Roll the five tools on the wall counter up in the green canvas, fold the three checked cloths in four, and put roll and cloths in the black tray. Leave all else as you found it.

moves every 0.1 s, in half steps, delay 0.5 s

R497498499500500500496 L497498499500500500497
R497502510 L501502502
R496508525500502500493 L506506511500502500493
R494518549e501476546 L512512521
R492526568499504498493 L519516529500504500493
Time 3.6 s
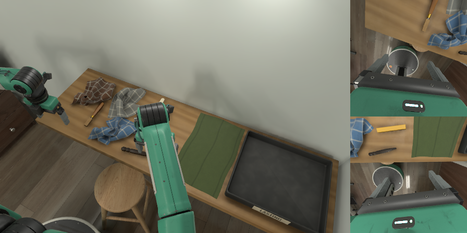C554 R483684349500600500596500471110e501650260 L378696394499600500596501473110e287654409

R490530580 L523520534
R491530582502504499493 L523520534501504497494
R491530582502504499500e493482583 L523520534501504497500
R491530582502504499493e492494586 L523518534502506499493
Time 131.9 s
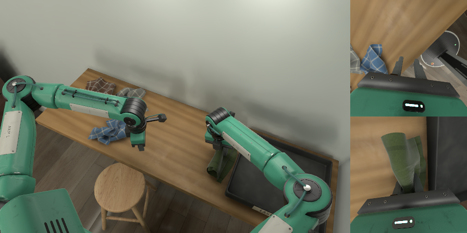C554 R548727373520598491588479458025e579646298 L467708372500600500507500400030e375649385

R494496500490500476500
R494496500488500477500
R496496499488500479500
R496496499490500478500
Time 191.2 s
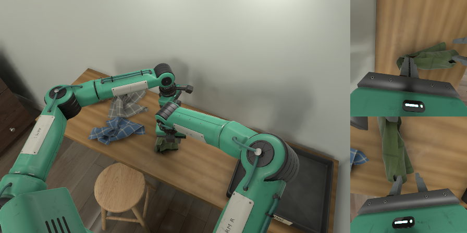C554 R496715380506599512599496488037e549619311 L499714415519598491456500410002e401662388

R501516497
R501510497
R501506497
hold
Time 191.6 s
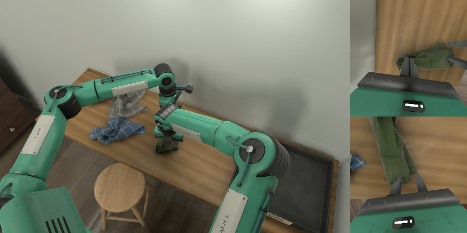C554 R494721380504600508598498480037e547622314 L500714415519598491456500410002e401662388

hold
hold
hold
R499498498500500500496
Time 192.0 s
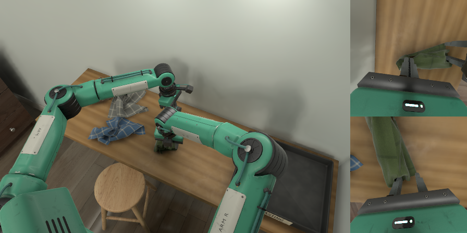C554 R494725380504600508598498480037e547625315 L500714415519598491456500410002e401662388

R497498499
R495498498500500500496
hold
R497498499500500500496
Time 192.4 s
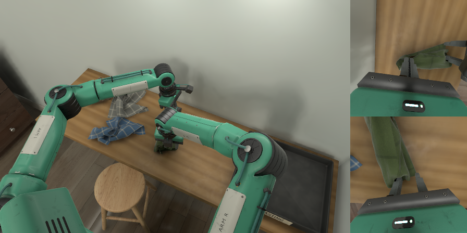C554 R494726380504600508598498480037e547625315 L500714415519598491456500410002e401662388

R497498499
R497498499500500500496
R497498499
R497500499500500500496
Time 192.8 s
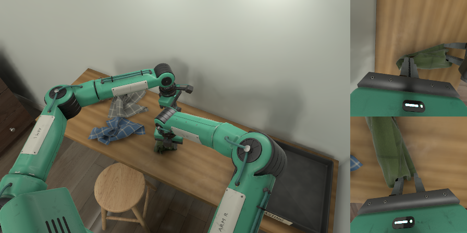C554 R494726380504600508598498480029e547625315 L500714415519598491456500410002e401662388

R497500497
R497498497500500500496
R497498499
R497498499502500499497
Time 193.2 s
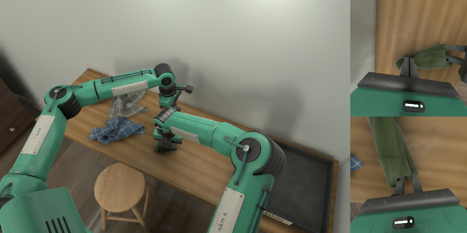C554 R493725380504600507598498480021e547625315 L500714415519598491456500410002e401662388

R497498499
R499498498501500502497
R499498498
R501498497500500500497
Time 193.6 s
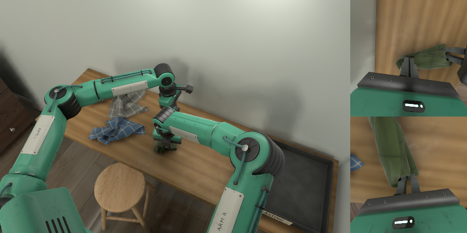C554 R493726380504600507598497480013e546625316 L500714415519598491456500410002e401662388

hold
hold
R503498497 L497498497
R505498496 L492498496
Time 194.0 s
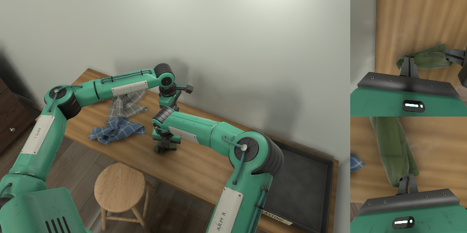C554 R492726380504600508598498480007e546625316 L499714415519598491456500410002e401662388

R509496497500502500506 L489498498
R513496495 L487496498
R515496495 L484496497
R515496495 L484498497
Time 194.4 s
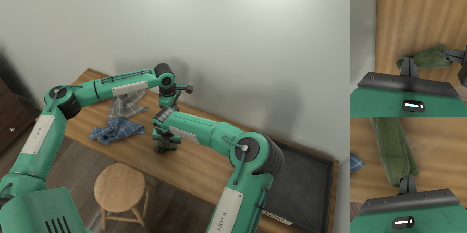C554 R492726380504600508598498480003e546625316 L499714415519598491456500410002e401662388

R515496495e505498496 L484498497
R515496495 L486498496
R513496495 L486496496
R513496495 L484498497
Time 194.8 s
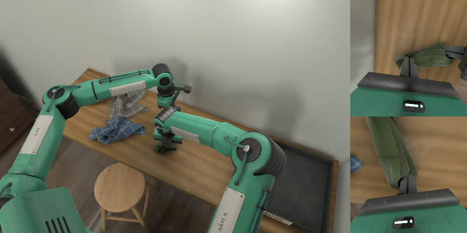C554 R494725380504600508598498479003e547625315 L497714415519598491456500410002e399662388

R514496497 L486498496
R513496495 L489498498
R509496497 L491496499e500492500
R507498495 L493496498e500492500
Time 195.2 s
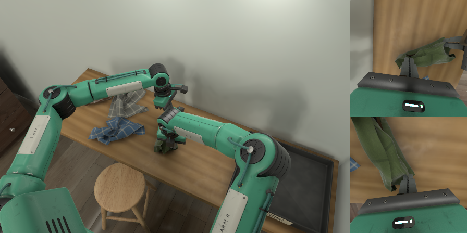C554 R497725379504600508598498479003e549624314 L494714415519598491456500410002e396663388

R503498497 Le504500501
hold
hold
hold
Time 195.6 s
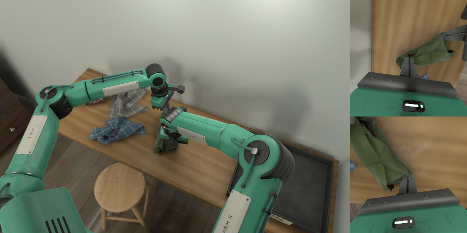C554 R500724379504600508598498479003e551624313 L491714415519598491456500410002e393663388

hold
hold
R503498497 L499498496
R507498495 L497498497
